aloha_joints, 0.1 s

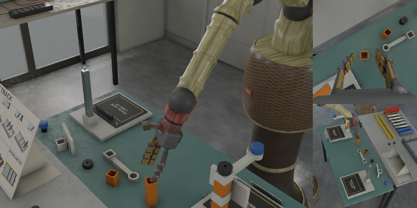R joints -31 53 21 63 -24 28 -128, 749 366 160, 34 -2 -94, -2 -100 1, 70. Torso joints 353. Base. Camera 1009 1295 1050, -24 -80 -55, -96 28 1
[-0.535, 0.925, 0.368, 1.099, -0.422, 0.483, -2.238, 0.53, 0.353, 0.000, 0.000, 0.000]

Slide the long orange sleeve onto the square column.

[-0.535, 0.928, 0.364, 1.100, -0.397, 0.473, -2.258, 0.53, 0.353, 0.000, 0.000, 0.000]
